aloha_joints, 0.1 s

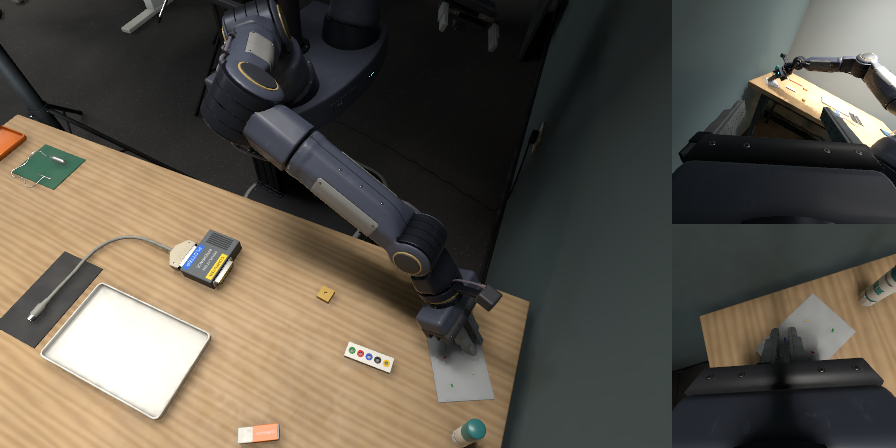R joints 43 60 39 64 116 -30 9, 695 -441 24, 60 -2 -80, -4 -100 0, 13. L joints 21 27 -3 133 87 69 31, 394 98 198, 43 -90 -7, -84 -42 33, 110. Torso joints 470. Camera 650 -744 695, -34 45 -82, 82 58 -2
[0.361, 0.468, -0.050, 2.329, 1.511, 1.208, 0.542, 1.00, 0.757, 1.056, 0.672, 1.111, 2.025, -0.517, 0.160, 0.11, 0.470]

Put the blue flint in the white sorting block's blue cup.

[0.361, 0.469, -0.050, 2.329, 1.511, 1.208, 0.542, 1.00, 0.758, 1.061, 0.670, 1.110, 2.021, -0.509, 0.161, 0.11, 0.470]
